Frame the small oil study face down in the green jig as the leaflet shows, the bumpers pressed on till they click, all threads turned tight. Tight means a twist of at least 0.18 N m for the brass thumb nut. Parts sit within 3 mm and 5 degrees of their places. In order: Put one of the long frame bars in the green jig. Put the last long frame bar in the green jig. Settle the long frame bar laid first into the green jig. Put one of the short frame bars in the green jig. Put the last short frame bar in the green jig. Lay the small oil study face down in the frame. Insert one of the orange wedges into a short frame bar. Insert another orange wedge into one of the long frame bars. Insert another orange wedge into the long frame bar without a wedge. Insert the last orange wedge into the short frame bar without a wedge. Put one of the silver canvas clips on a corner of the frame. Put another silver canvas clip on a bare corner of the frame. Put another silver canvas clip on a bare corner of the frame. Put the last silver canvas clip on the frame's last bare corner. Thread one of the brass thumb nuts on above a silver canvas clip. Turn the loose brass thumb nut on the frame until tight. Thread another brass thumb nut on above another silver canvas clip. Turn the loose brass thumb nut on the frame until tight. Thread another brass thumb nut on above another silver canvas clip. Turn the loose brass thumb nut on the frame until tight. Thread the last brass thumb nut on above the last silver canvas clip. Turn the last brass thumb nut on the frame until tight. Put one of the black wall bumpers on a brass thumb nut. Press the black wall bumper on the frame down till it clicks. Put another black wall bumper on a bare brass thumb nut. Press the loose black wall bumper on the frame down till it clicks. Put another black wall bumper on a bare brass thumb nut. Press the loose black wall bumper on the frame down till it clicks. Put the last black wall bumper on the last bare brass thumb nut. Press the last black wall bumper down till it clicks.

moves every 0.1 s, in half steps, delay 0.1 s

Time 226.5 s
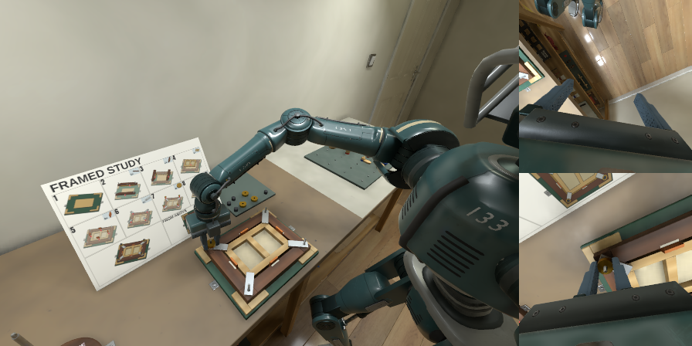C535 R474645360500600499586500550025e531565403 L533596251500600499503499400110e591529204

R500500500500532500500
R500500500500542500500
R500500500500546500500
R500500500500548500500
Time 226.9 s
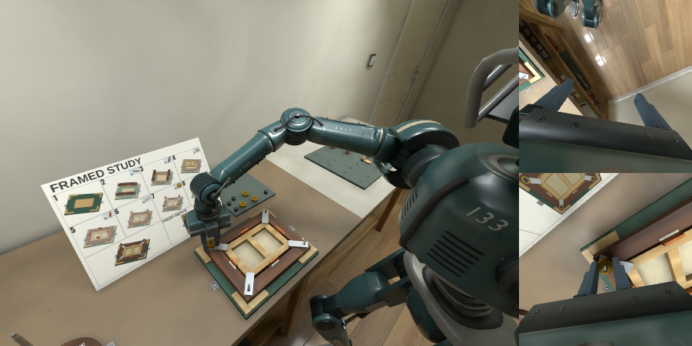C535 R474645360500600499594500535025e531565403 L533596251500600499503499400110e591529204

R500500500500544500500
R500500500500528500500
hold
hold
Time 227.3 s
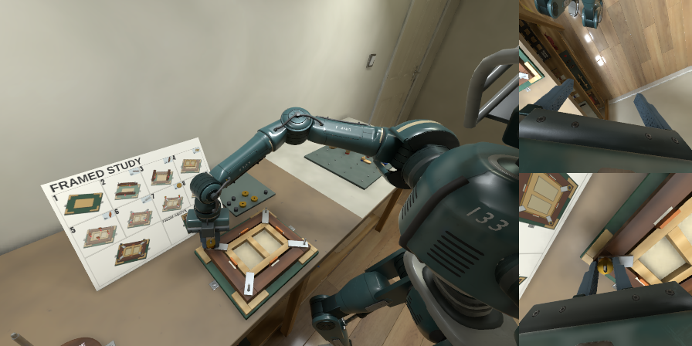C535 R474645360500600499600500509027e531565403 L533596251500600499503499400110e591529204

hold
R500500500500502500510
hold
hold
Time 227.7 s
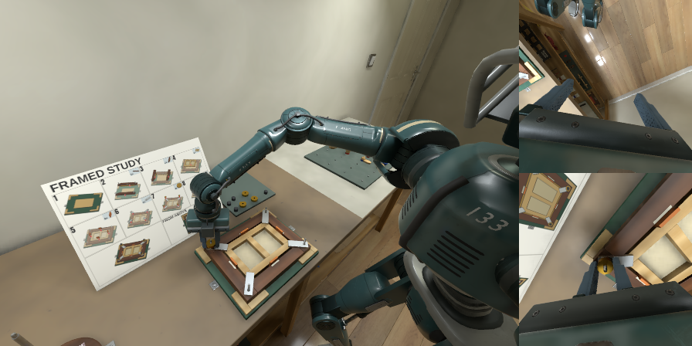C535 R474645360500600499600500509032e531565403 L533596251500600499503499400110e591529204

hold
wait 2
R500486500
R498472501
R501454507500492500500
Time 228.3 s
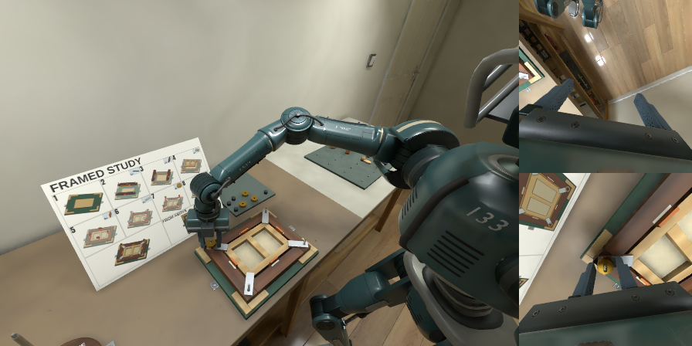C535 R474644360500600499600500508037e531564403 L533596251500600499503499400110e591529204

R506446513500480500500
R511446530500460500500e517460533
R517454543500440500503e521468545
R523466556500424500500
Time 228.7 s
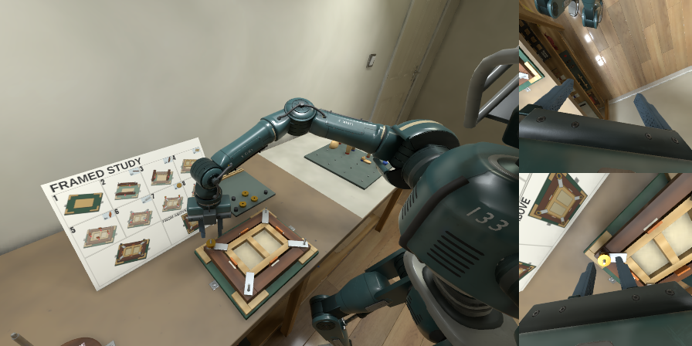C535 R475634363500600499597500523037e533558407 L533596251500600499503499400110e591529204

R525478562500414500500
R525492565500410500500
R525498565502410499500
R526502566502408499500
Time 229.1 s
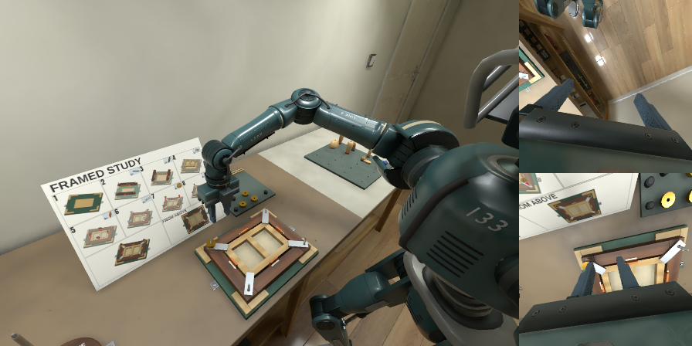C535 R481629377499600499562501579040e541556423 L533596251500600499503499400110e591529205

R526500566500408497503
R526500566499408498500
R526504566500408500500e537504548
R527514564500410500500e534506542
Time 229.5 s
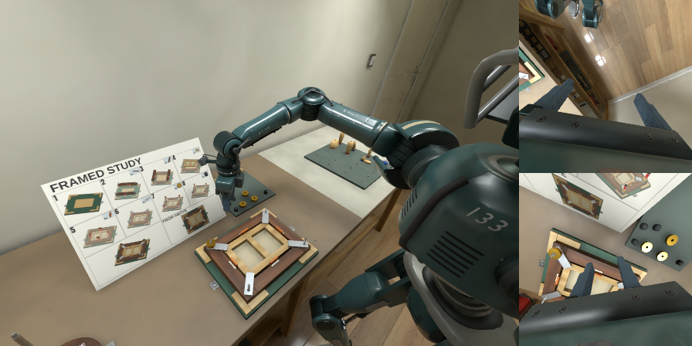C535 R486629391500600499501501600043e548557434 L533596251500600499503499400110e591529204

R525522565502410499500
R525534562500414497500
R521540557500420500500
R519544549500432500500
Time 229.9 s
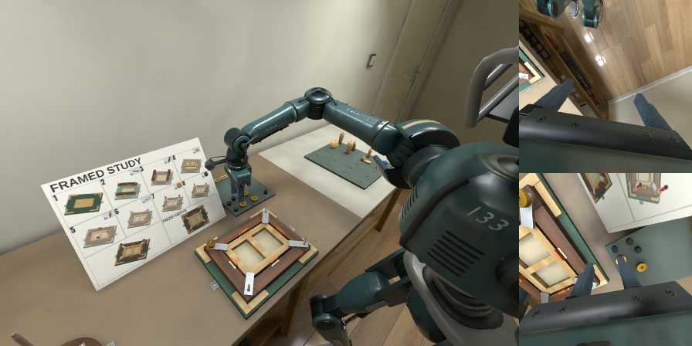C535 R491634405500600500442500581043e555561441 L533596251500600499503499400110e591529204

R515542540500446500500
R510536528500460500500
R507530521500470500500
R505522512502482499500
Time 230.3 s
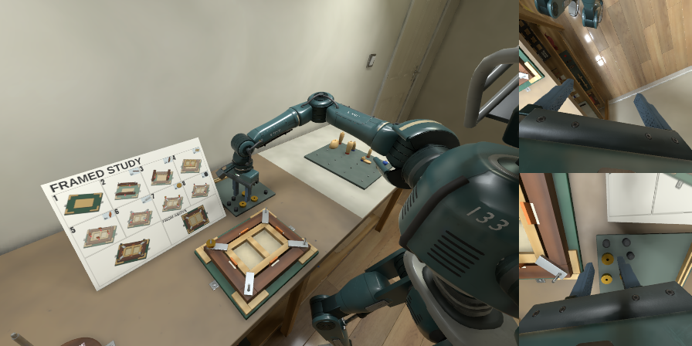C535 R494641412500600500418500558043e558564444 L533596251500600499503499400110e591529204

R504516507500490500500
R500510503500496500500
R501508502
hold
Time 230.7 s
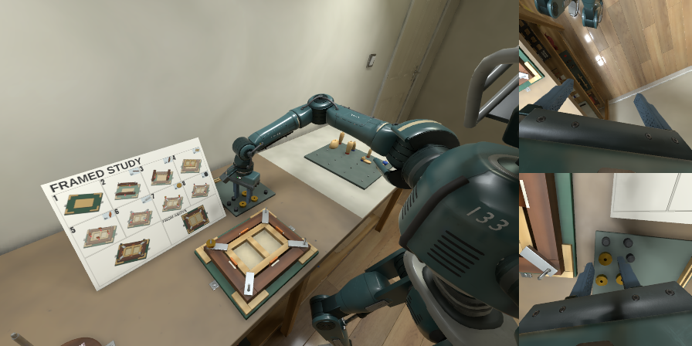C535 R494645414500600500413500549043e558566444 L534596251500600499503499400110e591529204

R500502500
hold
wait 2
R502510499
R503520500500502500500
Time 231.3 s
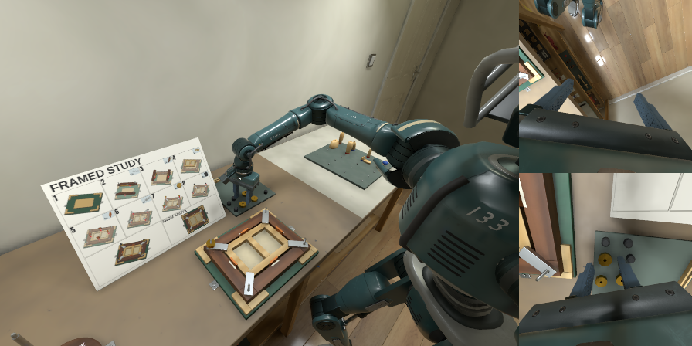C535 R494646414500600500413500550043e558566444 L533596251500600499503499400110e591529204

R501528502498504501500
R501530502498504501500
R501526502
R500518500
